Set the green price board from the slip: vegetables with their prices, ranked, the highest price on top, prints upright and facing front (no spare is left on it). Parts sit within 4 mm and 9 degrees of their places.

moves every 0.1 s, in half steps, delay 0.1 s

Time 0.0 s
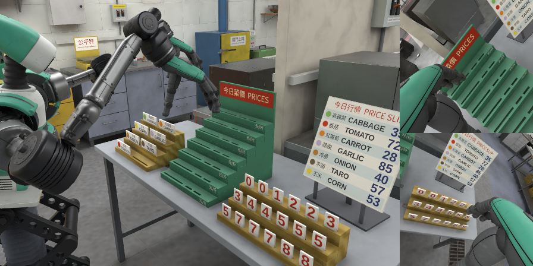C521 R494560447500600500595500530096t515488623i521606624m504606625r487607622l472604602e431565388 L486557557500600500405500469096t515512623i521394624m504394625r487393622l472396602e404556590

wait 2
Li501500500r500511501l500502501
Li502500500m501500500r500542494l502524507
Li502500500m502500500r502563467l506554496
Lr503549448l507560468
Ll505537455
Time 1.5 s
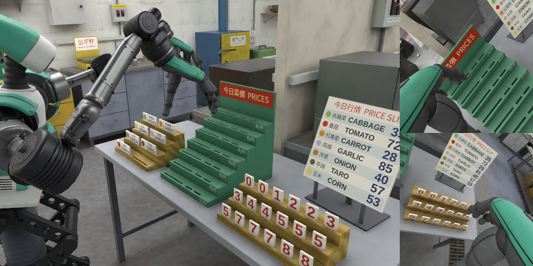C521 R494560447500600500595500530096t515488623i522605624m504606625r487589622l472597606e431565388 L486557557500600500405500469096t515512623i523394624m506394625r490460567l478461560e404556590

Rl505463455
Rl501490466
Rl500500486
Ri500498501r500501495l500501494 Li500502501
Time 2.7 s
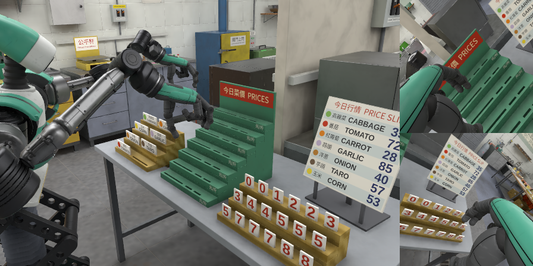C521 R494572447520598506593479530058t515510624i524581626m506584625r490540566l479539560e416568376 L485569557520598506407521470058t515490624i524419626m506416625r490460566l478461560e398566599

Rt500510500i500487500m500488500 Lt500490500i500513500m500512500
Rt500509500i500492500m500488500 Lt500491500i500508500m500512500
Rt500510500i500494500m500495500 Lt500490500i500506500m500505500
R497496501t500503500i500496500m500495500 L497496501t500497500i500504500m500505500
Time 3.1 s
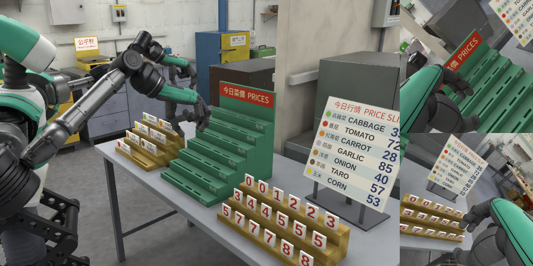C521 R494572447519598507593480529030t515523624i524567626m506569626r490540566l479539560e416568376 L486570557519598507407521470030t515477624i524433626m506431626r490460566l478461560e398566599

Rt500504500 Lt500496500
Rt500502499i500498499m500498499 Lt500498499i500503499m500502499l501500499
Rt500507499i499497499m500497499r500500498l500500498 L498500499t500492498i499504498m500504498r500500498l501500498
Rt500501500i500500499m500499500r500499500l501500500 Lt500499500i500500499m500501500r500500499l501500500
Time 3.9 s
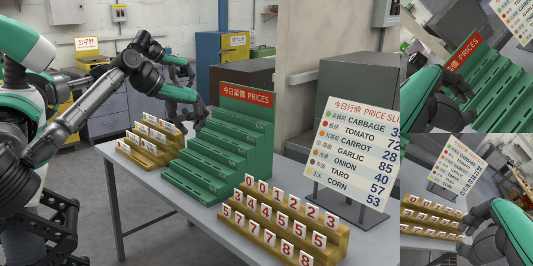C521 R494571447519598507593480529016t515532624i524562625m506562625r490540565l479539559e416568376 L485568557519598507407520470012t515466623i524440625m506439625r490460565l479461558e399567599

R496448500e506466506 L496448500r500500502e509494468
R499452502e508468510 L500452500t499507502r500500502e509494468
R503464502e507472508 L504464500r500500501l500500501e507498467
R504482500499500502500e502478504 L506482501e505506471
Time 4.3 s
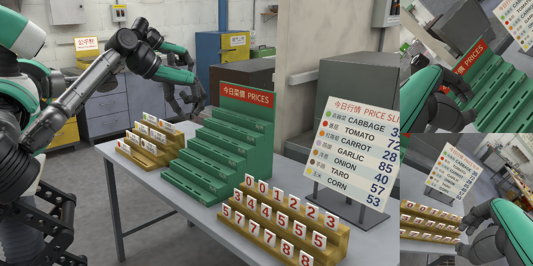C521 R493560447520598507593478529018t515531625i524563625m506563625r490540566l478539560e417561377 L485557557520598506407521470016t515469624i523437625m507437625r490460565l479461559e401566592

L503496502e503516479
R502502501 L500504500
hold
hold
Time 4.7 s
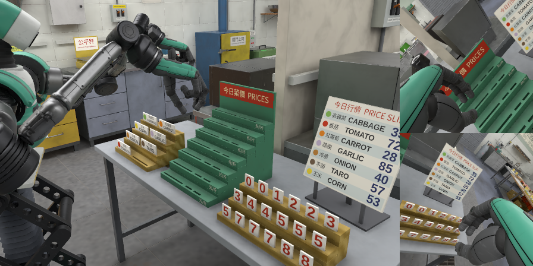C521 R494558447520598507593479529018t515531625i524563625m506563625r490540566l478539560e417558378 L485555557519598506407520470017t515470624i524437625m507437625r490460566l479461560e402568587

hold
R498498499 B501497503
B505489514
B511476530
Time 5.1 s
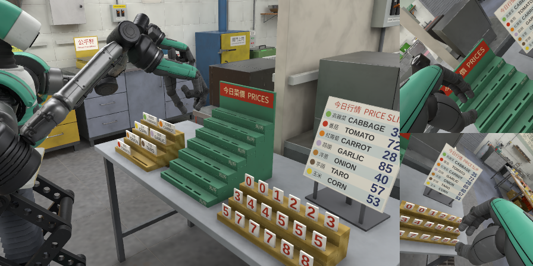C521 R494558448520598507593479530018t515531625i524563625m506563625r490540566l478539560e417558378 L485555557519598507407520470017t515470624i524437625m507437625r490460566l479461560e402568587

B518463547
B524453559
B527447568
B528444571
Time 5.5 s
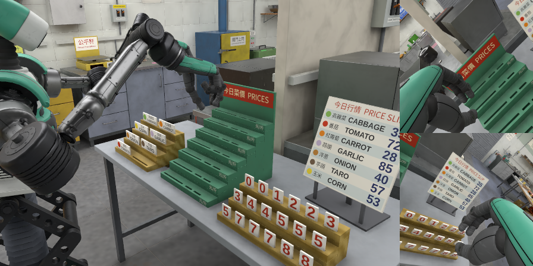C521 R508557454519598509589479541018t515531625i524563625m506563625r490540566l478539560e441558376 L486555562519598509411521459017t515470624i524437625m507437625r490460566l479461560e401568582

B528446570
B525451563
B520460552
B514471537
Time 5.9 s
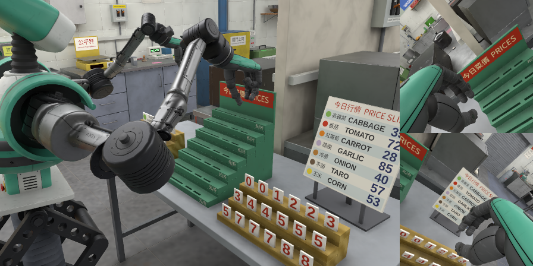C521 R531558468516598513579479557018t515531625i524563625m506564625r490540566l478539560e479558378 L489555569516598512421520442017t515470624i524437625m507437625r490460566l479461560e400568573

B508485520
hold
hold
hold
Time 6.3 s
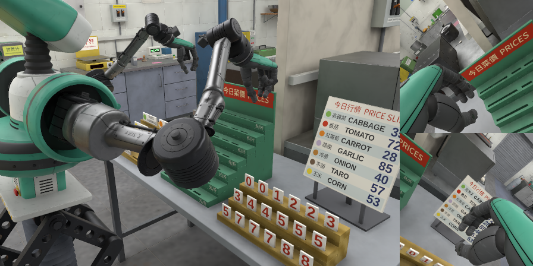C521 R539558474515598514575480563018t515531625i524563625m506564625r490540566l478539560e493558381 L489555572515598514425520437017t515470624i524437625m507437625r490460566l479461560e400568569

hold
hold
hold
hold
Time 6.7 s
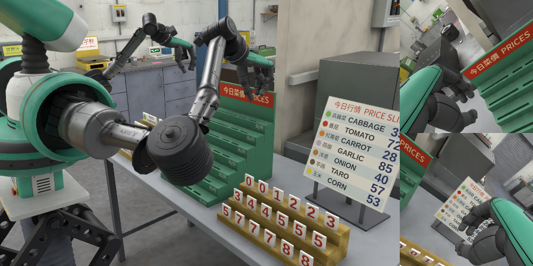C521 R537558475516598514575479563018t515531625i524563625m506564625r490540566l478539560e493558381 L488555572515598513425520437017t515470624i524437625m507437625r490460566l479461560e400568570

hold
hold
hold
hold
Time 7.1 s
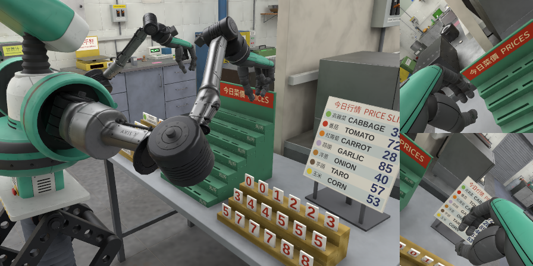C521 R537558475516598514575479563018t515531625i524563625m506564625r490540566l478539560e493558381 L488555573515598513425520437017t515470624i524437625m507437625r490460566l479461560e400568569

L500508507
L496522523496502500500
L489544547494502499500e472538509
L481568568492504498500e457556510
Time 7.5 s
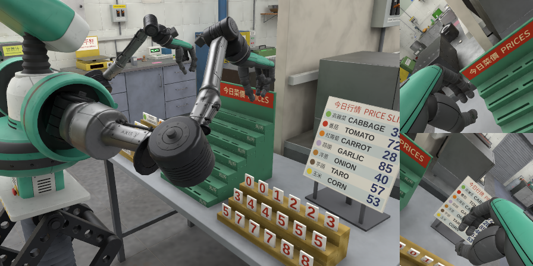C521 R538558474516598514575479563018t515531625i524563625m506564625r490540566l478539560e493558381 L488557574515598513425520437017t515470624i524437625m507437625r490460566l479461560e399569570

L473588586492504498500e441566510
L460600597492502498500e427570506
L444608604e417570503
L432610604e409564498
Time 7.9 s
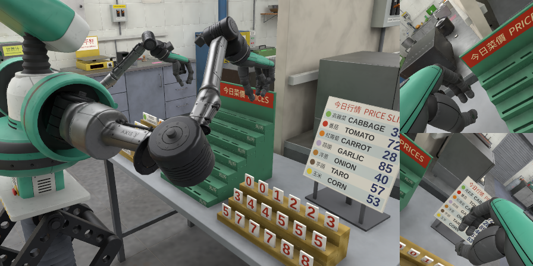C521 R538558475516598514575479563018t515531625i524563625m506564625r490540566l478539560e493558381 L483574590517598506424517438017t515470624i524437625m507437625r490460566l479461560e387582572

L425604600504498498500e408554495
L423590589507498500500e412542493
L424576574511498502500e422532491
L436556558510498503500e438520491
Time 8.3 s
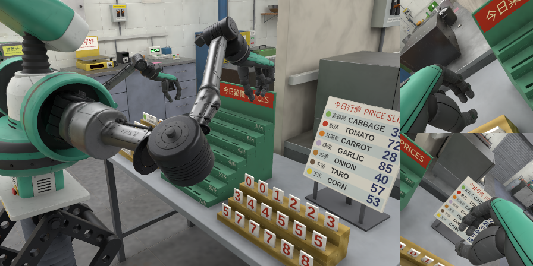C521 R538558475516598514575479563018t515531625i524563625m506564625r490540566l478539560e493558381 L468596611518598508424519438017t515470624i524437625m507437625r490460566l479461560e369593571

L455538538508498502500e457512494
L475520520
L492508507
hold
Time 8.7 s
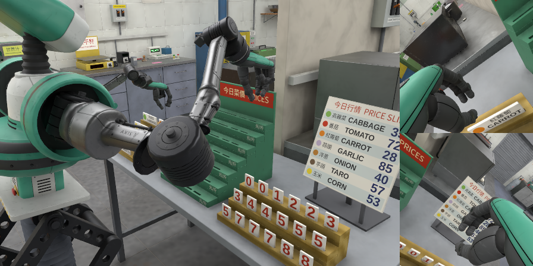C521 R537558475516598514575479563018t515531625i524563625m506564625r490540566l478539560e493558381 L457604620516598513424521438017t515470624i524437625m507437625r490460566l479461560e359596569

hold
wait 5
L500500500
R497500505503500502500
R493502517509498508500
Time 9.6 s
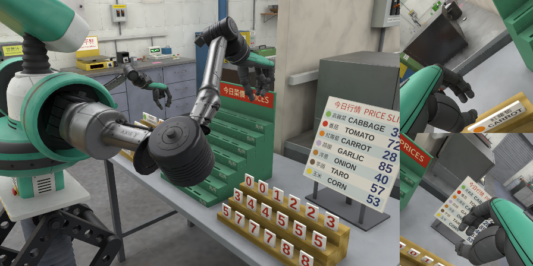C521 R538558475516598514575479563018t515531625i524563625m506564625r490540566l478539560e493558381 L457605620516598513424521438017t515470624i524437625m507437625r490460566l479461560e359596569

R485504530518496513500
R478504545527496521500
R468502558536496530500
R462496568544496540500
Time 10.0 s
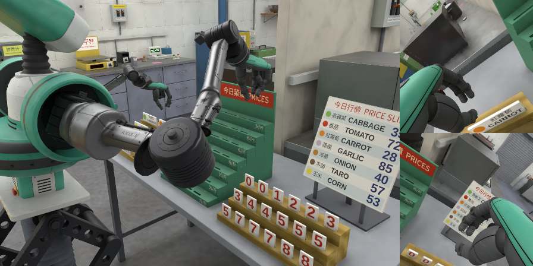C521 R534559481506597525576479562018t515531625i524563625m506564625r490540566l478539560e493559382 L457605620516598513424521438017t515470624i524437625m507437625r490460566l479461560e359596569

R457488574551498548500
R452478578558500559500e503514506
R448466576565502571500
R454452571567504583500
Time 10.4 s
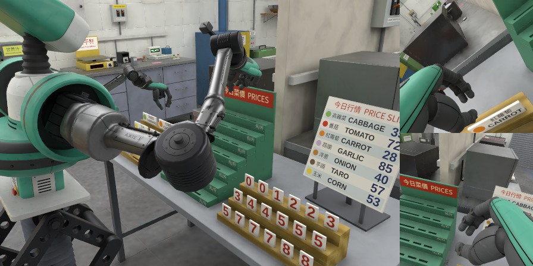C521 R524556497475579556581486556018t515531625i524563625m506564625r490540566l478539560e495563384 L457605620516598513424521438017t515470624i524437625m507437625r490460566l479461560e359596569

R467438560571504597500
R489428547574506608500e501526510
R515424530574510619500e497526505
R545428510575510629500e496532507
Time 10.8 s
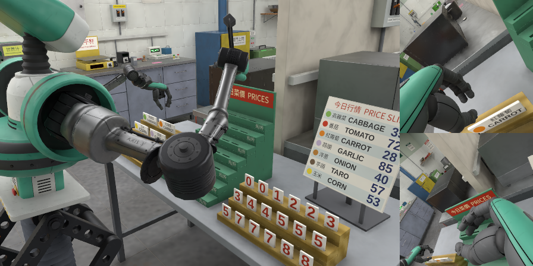C521 R516541510445515582583516553018t515531625i524563625m506564625r490540566l478539560e495568386 L457605620516598513424521438017t515470624i524437625m507437625r490460566l479461560e359596569

R578440490577512638500
R610462469579512643500
R632480448582512645500
R641500429587510645500
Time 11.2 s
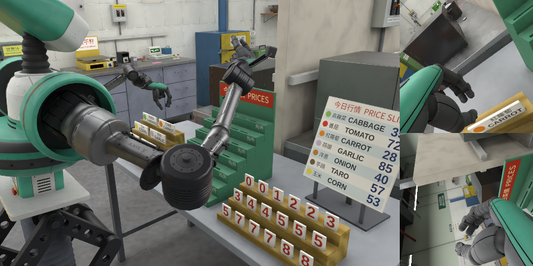C521 R532525509482430569551553567018t515531625i524563625m506564625r490540566l478539560e494575388 L457605620516598513424521438017t515470624i524437625m507437625r490460566l479461560e359596569

R634512416591510639500
R617528415588510630500
R597548420584508621500
R579572428579508615500e493530512
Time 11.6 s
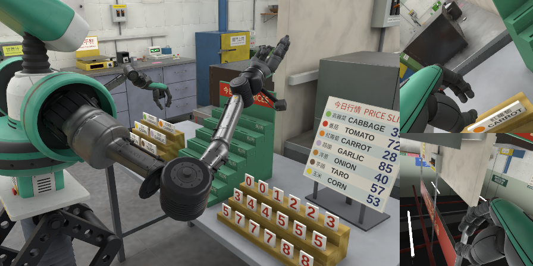C521 R563528491565427519509532594018t515531625i524563625m506564625r490540566l478539560e493581389 L457605620516598513424521438017t515470624i524437625m507437625r490460566l479461560e359596569

R564600438575510613500e492536514
R549624448572510611500
R536644454568514609500
R521656459565516607500
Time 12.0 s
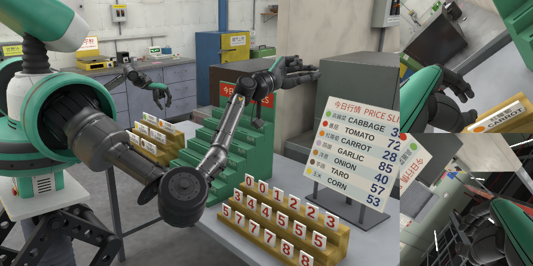C521 R579550477600498491509484598018t515531625i524563625m506564625r490540566l478539560e491588391 L457605620516598513424521438017t515470624i524437625m507437625r490460566l479461560e359596569

R505662464560520604500
R490654466554522598500
R478638471548522588500e479530504
R469620477541520577500e481524501
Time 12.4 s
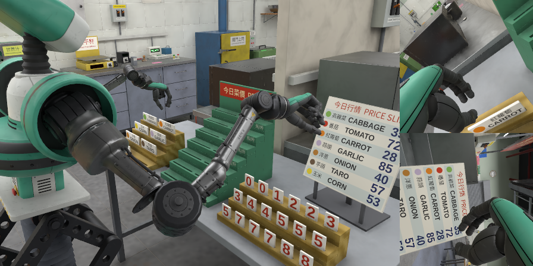C521 R579586469572569493543464583018t515531625i524563625m506564625r490540566l478539560e487596394 L457605620516598513424521438017t515470624i524437625m507437625r490460566l479461560e359596569

R466598483533518566500e483522502
R468576488528516556500e486520504
R473554491521512543500
R480536495512508530500
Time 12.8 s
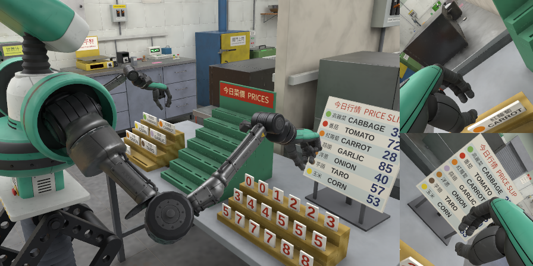C521 R571608466530595508569473567018t515531625i524563625m506564625r490540566l478539560e483601394 L457605620516598513424521438017t515470624i524437625m507437625r490460566l479461560e359596569

R488520497506504517500
R494506499503502506500
hold
hold
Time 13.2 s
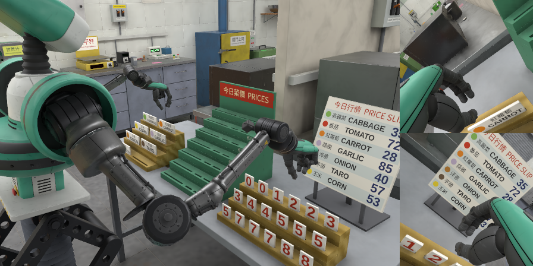C521 R567614465516598513576479562018t515531625i524563625m506564625r490540566l478539560e482602394 L457605620516598513424521438017t515470624i524437625m507437625r490460566l479461560e359596569

hold
hold
hold
R503500499
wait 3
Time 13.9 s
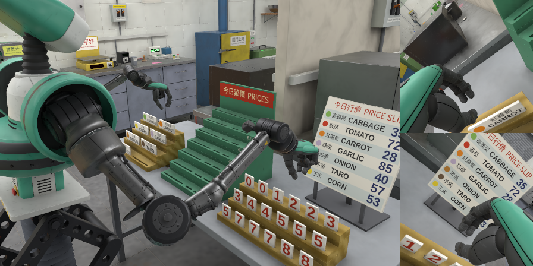C521 R568614465516598513576479562018t515531625i524563625m506564625r490540566l478539560e482602394 L457605620516598513424521438017t515470624i524437625m507437625r490460566l479461560e359596569

R500506500 L500506500
R499516502 L502516501
R499536502 L502536501
R500550500 L500548500
R498548499 L500548500
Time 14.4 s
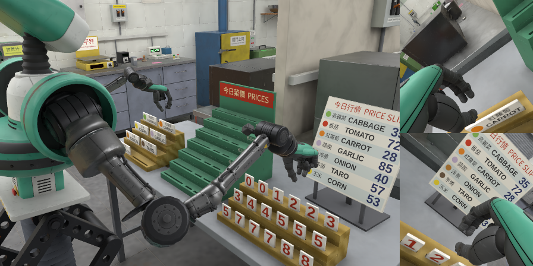C521 R568617466516598513576479562018t515531625i524563625m506564625r490540566l478539560e481603394 L458608620516598513424521438017t515470624i524437625m507437625r490460566l479461560e358597568

R498534499 L500536500
R500518500 L501518498
R500506500 L499506497
hold
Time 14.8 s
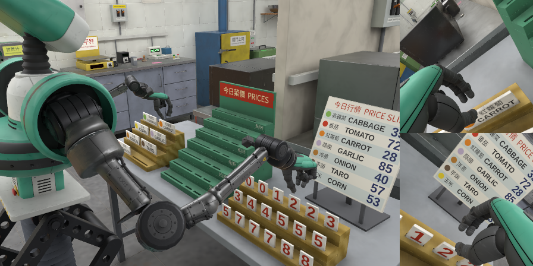C521 R568625465516598513576479562018t515531625i524563625m506564625r490540566l478539560e478606394 L458616620516598513424521438017t515470624i524437625m507437625r490460566l479461560e357600567

hold
R498514496499502502500 L499498502
R495528493
R493538492
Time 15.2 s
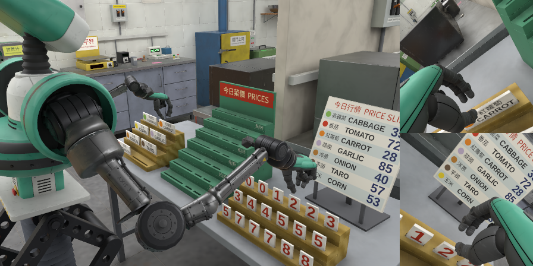C521 R568626465516598513576479562018t515531625i524563625m506564625r490540566l478539560e478606394 L457616620516598513424521438017t515470624i524437625m507437625r490460566l479461560e357600567

R495538493501500503500t500504499i500498500m500498500
R496538495t500507499i500496500m500496500
R498534499t500506500i500496500m500496500
R500520500i500495500m500495500
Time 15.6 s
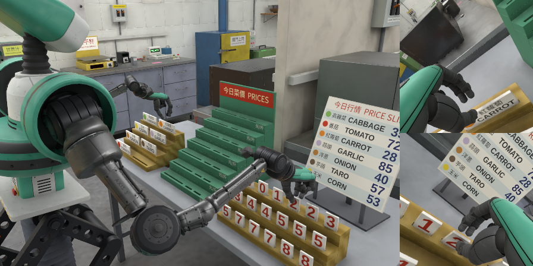C521 R566634464514598513577481561013t515534624i524561625m506562625r490540566l478539560e476608393 L457616620516598513424521438017t515470624i524437625m507437625r490460566l479461560e357600567

R500506500t500503500i500495500m500495500
Rt500505500i500495500m500495500
Rt499500500i500495500m500495500
Rt500504498i500499499m500499499
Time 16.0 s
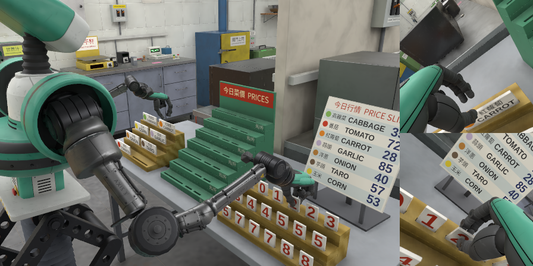C521 R566636464514598513577481561004t515537625i524556626m506556626r490540566l478539560e475608394 L457616620516598513424521438017t515470624i524437625m507437625r490460566l479461560e357600567

R500498500t501509496i499498498m500498498r500500498l500501498
R500482500t502514495i499497498m500497497r500500497l501500497
R500460500t501512496i499495498r500500497l501501497
R500436500t501510497m500495498r500500497l501501497
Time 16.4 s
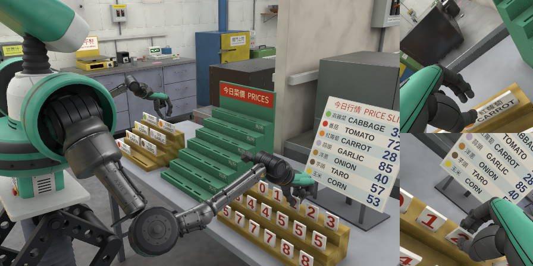C521 R566635464514598513577481561002t515539624i524556625m506556625r490540564l479539558e475608393 L458616620516598513424521438017t515470624i524437625m507437625r490460566l479461560e357600567

R496420502r500500497
R486410513501500498500r500500497l500500498
R469412526
R443444546501500498500r500500497l500500498
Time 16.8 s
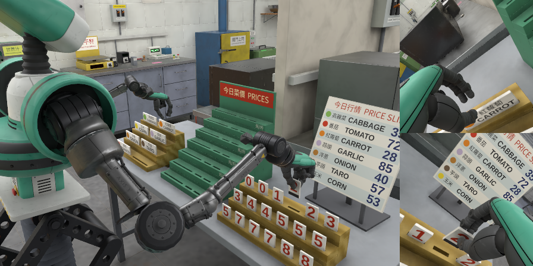C521 R565620465515598513576480561002t515539624i524556625m507556625r490540561l479540555e479605393 L457616620516598513424521438017t515470624i524437625m507437625r490460566l479461560e357600567

R424482562501500498500
R415516571503500499500r500501498l500501498
R416526572
R416532572503500499500
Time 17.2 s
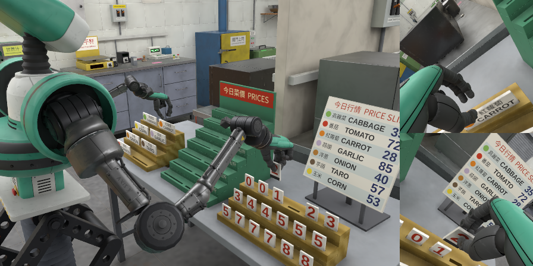C521 R551614476517598514576478561002t515539624i524556625m507556625r490540558l479540553e477607394 L457616620516598513424521438017t515470624i524437625m507437625r490460566l479461560e357600567

R416530572501498498500r499501499l500501499
R415532571
R415530571
R416530572499500502500r500501499
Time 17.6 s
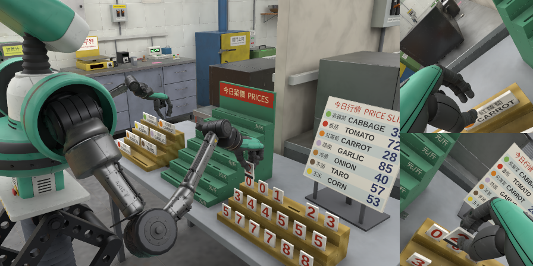C521 R534620490517597515576477561002t515539624i524556625m507556625r490542557l478542551e472613399 L457616620516598513424521438017t515470624i524437625m507437625r490460566l479461560e357600567

R418530570498500503500
R418530570
R416530572498498503500
R416530572497498505500
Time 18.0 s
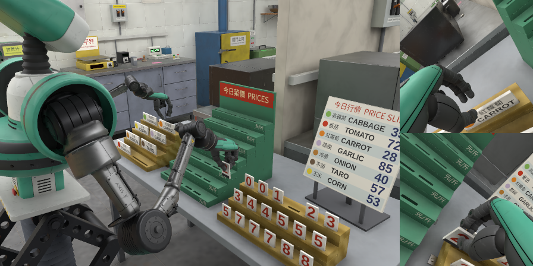C521 R517627505516598514576479561002t515539624i524556625m507556625r490542556l478542551e467619409 L457616620516598513424521438017t515470624i524437625m507437625r490460566l479461560e357600567

R416532572496500507500
R418532570496500507500
R420532569494500506500
R426540563494498506500
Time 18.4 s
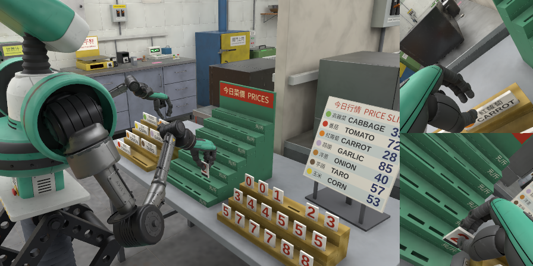C521 R499633519512599512577483562002t515539624i524556625m507556625r490542556l478542551e461624421 L457616620516598513424521438017t515470624i524437625m507437625r490460566l479461560e357600567

R434548557497498505500e485502538
R456554537e504496514
R479550516499500502500e508496498
R494532503 L501500498
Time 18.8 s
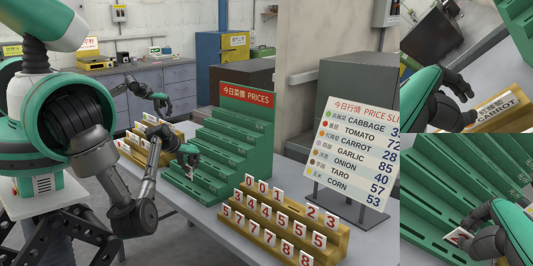C521 R486643530509599509577487563002t515539624i524556625m507556625r490542556l478542551e458624429 L457616620516598513424521438017t515470624i524437625m507437625r490460566l479461560e357600567

hold
hold
hold
R504512498501502498500 L503512499
R505522496501504498500 L506526497499500502500
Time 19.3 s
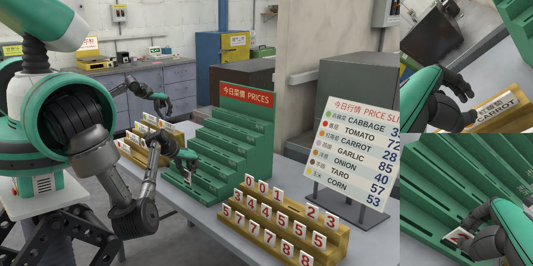C521 R485647531509599508577488563002t515539624i524556625m507556625r490542556l478542551e458624429 L457616620516598513424521438017t515470624i524437625m507437625r490460566l479461560e357600567

R504524498499504497500 L506538494
R501516498 L505538496
R500512500 L501536498
R500510500 L500530500
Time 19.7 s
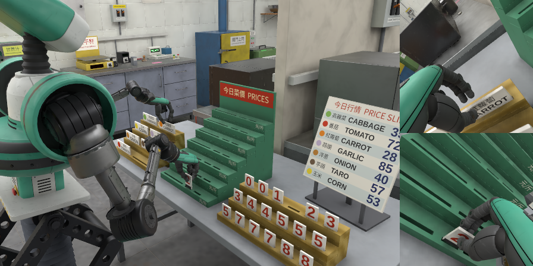C521 R486651530510599508578487561002t515539624i524556625m507556625r490542556l478542551e457625428 L459623619515598513424520438017t515470624i524437625m507437625r490460566l479461560e357601565

Rt502510496r500501499 L500518500
R498502499
hold
hold
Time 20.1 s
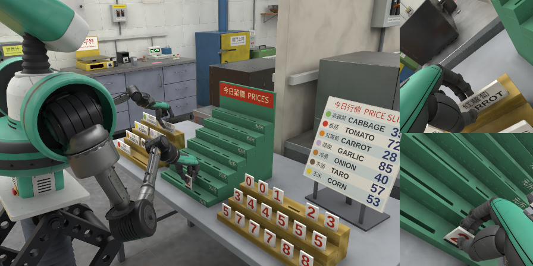C521 R486652530510599508578487561002t516539624i524556625m507556625r490543556l478542551e457625428 L459627619515598513424520438017t515470624i524437625m507437625r490460566l479461560e357603564

R500506500t501507498i499496499m499496498 Lt500497500i500503500m500503500
R500512500t500503499i500499499m500499499 Lt500495500i500505500m500506500
R500512500t500499500i500501500m500501500 Lt500495500i500506500
Rt500499500m500502500 Lt500496500i500506500m500506500
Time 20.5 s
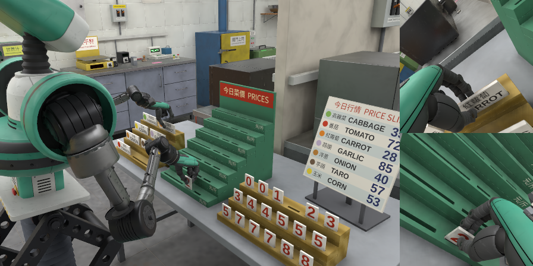C521 R485654530510599508578487561003t516538624i524556625m506556625r490543556l478542551e457625428 L459627619515598513424520438012t515467624i524439626m507440626r490460566l479461560e357603564

Rt500498500i500502500m500502500 Lt500496500i500506500m500506500
R500496500t500498500i500503500m500503500 Lt500496500i500506500m500506500
R501476498t500495500i500505500m500505500r500499501l500499501 Lt500498499i500502499m499501499
R503454495t500495500i500505500r500499502l500500503 L500498500t501493497i499502498m499502497r500500498l500500499
